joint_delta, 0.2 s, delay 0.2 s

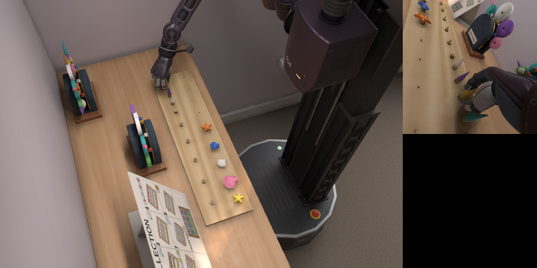R joints 73 70 -117 89 -48 18 114, 437 -322 40, 1 0 -100, 70 71 1, 22, tips 12 22 104, 20 57 105, 5 56 105, -8 34 56, -18 33 50. Torso joints 696. Base. Camera 641 646 1215, -18 -51 -84, -94 34 0

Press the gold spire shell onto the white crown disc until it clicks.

R500500500500500500500489t500506500i500493500m500493500r500500500l500500500 B500500500
